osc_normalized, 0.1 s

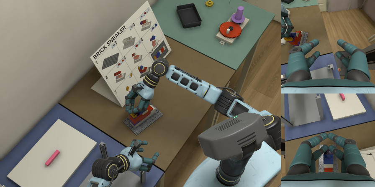R 554 -42 143, -2 71 -70, 100 2 0, 0, tips 19 -8 131, 19 6 130, -19 8 130, -19 -7 130. L 338 52 209, 0 -82 -57, -100 -1 1, 44, tips 19 30 131, 19 -30 131, -19 -31 131, -19 30 131. Base. Camera -96 421 1446, 44 -35 -83, -64 -77 -2

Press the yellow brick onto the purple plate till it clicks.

[0.000, -0.001, -0.015, 0.000, 0.000, 0.000, 1.00, 0.000, 0.010, -0.001, 0.000, -0.007, 0.002, 0.000, -0.017, -0.003, 0.000, 0.016, -0.003, 0.000, 0.000, 0.000, 0.000, 0.000, 0.000, 0.21, 0.000, 0.000, 0.000, 0.000, 0.000, 0.000, 0.000, 0.000, 0.000, 0.000, 0.000, 0.000, 0.000, 0.000, 0.000]
